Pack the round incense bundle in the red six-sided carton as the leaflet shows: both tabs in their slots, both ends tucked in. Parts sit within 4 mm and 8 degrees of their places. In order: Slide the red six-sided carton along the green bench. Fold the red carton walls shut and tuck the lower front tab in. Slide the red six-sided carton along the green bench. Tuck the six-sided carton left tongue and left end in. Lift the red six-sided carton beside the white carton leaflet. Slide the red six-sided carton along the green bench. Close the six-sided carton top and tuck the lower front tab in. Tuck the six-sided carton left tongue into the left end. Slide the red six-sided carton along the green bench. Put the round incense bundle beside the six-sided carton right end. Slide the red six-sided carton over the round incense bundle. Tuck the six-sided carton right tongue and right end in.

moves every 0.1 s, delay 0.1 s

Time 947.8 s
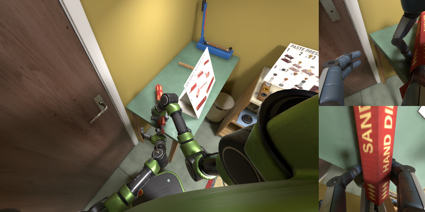C557 R502703356511599501599488510032t500473645i512523646m488521646e543655277 L480700339438532572578530554119t500603627i512467647m488467647e444656228 E480557

Rt500504499i500501500m500502500 Lt500499502
hold
hold
R499499500500502500500t500506499i500499500m500499500 Lt500497503
R498498499500504500500t500502499i500503500m500503500 Lt500496504
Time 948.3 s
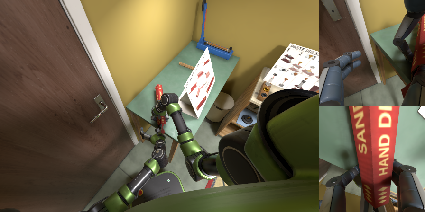C557 R502703356512599501599488510035t500471646i512524646m488523646e543655277 L479700339437531571578530555121t500605625i512467647m488467647e444656228 E480557

R499497499500504499500t500491500i500513501m500514501 Lt500495505
R500497500500503498500t500483500i500521501m500522501
R501496501500502497500t500483500i500519500m500520500 Lt500494506
R501496501500501497500t500486499
R500496500500500496500t500494500 Lt500494506
